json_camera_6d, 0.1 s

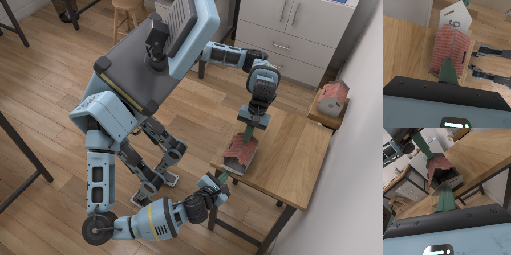R 130 174 1069, 56 -42 72, 70 70 -14, 0. L 212 43 1108, -19 83 53, -87 -38 29, 0. Base. Camera 1006, 0 -61 -79
{"right": {"position": [0.130, 0.174, 1.069], "rotation": [0.445, -0.580, -0.683, 0.699, 0.701, -0.140], "gripper": 0.000}, "left": {"position": [0.212, 0.043, 1.108], "rotation": [-0.448, 0.408, -0.796, -0.875, -0.385, 0.295], "gripper": 0.000}, "base": [0.000, 0.000, 0.000]}

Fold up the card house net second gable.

{"right": {"position": [0.143, 0.152, 1.076], "rotation": [0.444, -0.579, -0.684, 0.700, 0.701, -0.139], "gripper": 0.000}, "left": {"position": [0.211, 0.045, 1.111], "rotation": [-0.447, 0.411, -0.794, -0.874, -0.388, 0.292], "gripper": 0.000}, "base": [0.000, 0.000, 0.000]}
